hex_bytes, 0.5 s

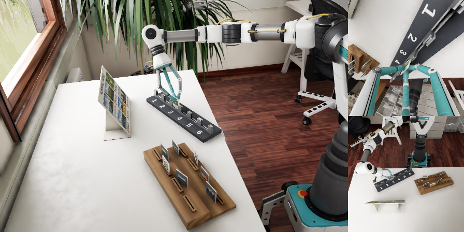R -25 669 1084, 32 82 -47, 78 5 62, 0, tips 0 -8 200, 5 3 199, -5 2 199. Camera 744, -3 57 82, 100 5 0

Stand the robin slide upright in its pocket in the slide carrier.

85680E87F800800800F85800800800800800800800800800
